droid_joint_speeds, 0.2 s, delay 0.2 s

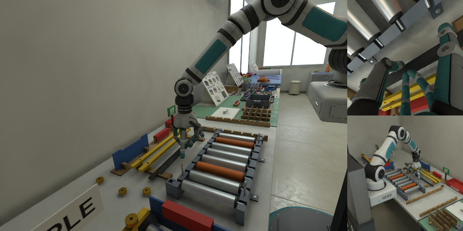R joints -26 51 85 0 44 27, 609 274 61, 0 0 -100, 100 -1 0, 13, tips 0 -15 145, 100 -32 139, 6 12 145, -7 12 145, -100 -33 140. Torso joints 717. Base. Camera 294 873 421, 50 -81 -31, -86 -50 -8

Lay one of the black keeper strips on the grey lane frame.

[-0.26, -0.51, 0.72, -0.11, -0.16, 0.34, 1.00, 0.000, 0.000, 0.000, -0.020, 0.006, 0.012, 0.000, 0.000, 0.000, -0.005, -0.001, 0.000, 0.000, 0.000, 0.000, 0.000, 0.000, 0.000, 0.00]
